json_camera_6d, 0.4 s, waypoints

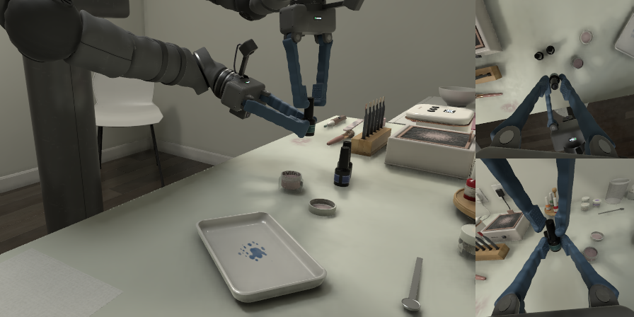R 126 -63 742, 82 48 -32, -48 27 -83, 26. L 133 -110 724, 6 98 19, -83 16 -53, 26. Camera 264, 2 -95 -31
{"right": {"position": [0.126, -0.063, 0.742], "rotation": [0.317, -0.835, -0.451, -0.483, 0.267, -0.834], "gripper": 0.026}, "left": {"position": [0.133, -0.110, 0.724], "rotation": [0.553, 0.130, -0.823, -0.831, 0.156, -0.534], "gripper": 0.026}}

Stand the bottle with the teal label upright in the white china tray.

{"right": {"position": [0.126, -0.064, 0.742], "rotation": [0.316, -0.835, -0.450, -0.484, 0.267, -0.834], "gripper": 0.000}, "left": {"position": [0.132, -0.111, 0.727], "rotation": [0.248, -0.317, -0.916, -0.956, 0.072, -0.283], "gripper": 0.026}}
